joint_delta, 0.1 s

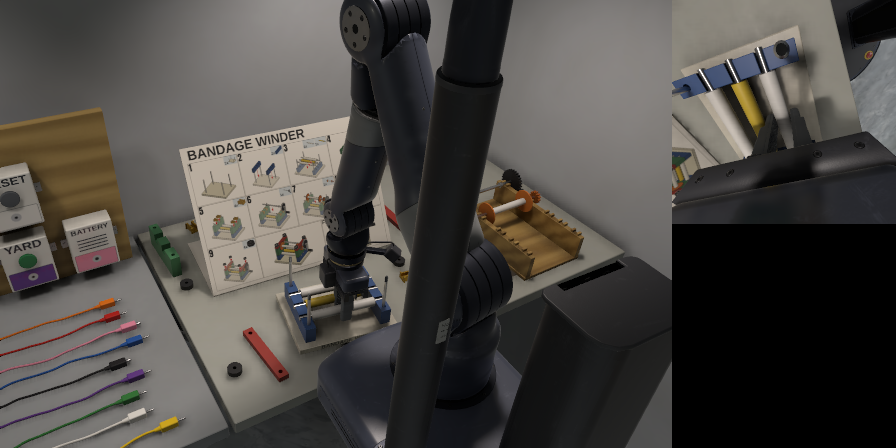R joints -9 38 128 -1 13 107, 310 39 45, 1 0 -100, -99 12 -1, 21. Torso joints 582. Base. Camera -409 462 851, 71 -39 -59, -46 -89 4

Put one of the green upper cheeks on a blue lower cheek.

R499465501501533500500 B500500500
